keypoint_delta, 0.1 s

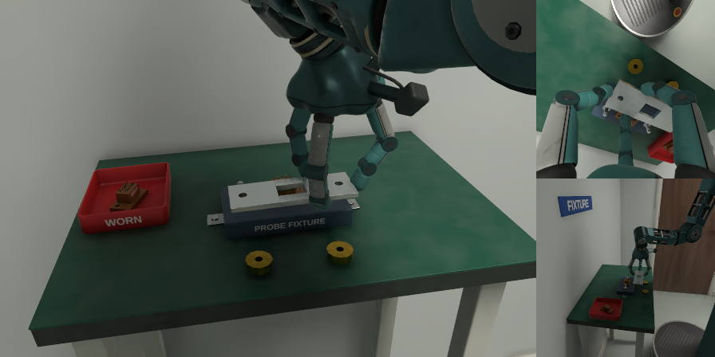R 63 246 434, 0 100 0, -99 0 -13, 50, tips 0 -29 151, 30 17 152, -31 18 152. Base. Camera 326, -2 48 88, 100 4 0

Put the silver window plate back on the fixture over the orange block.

R495500539485500497514500501t500510496i478491492m521491492 B500500500
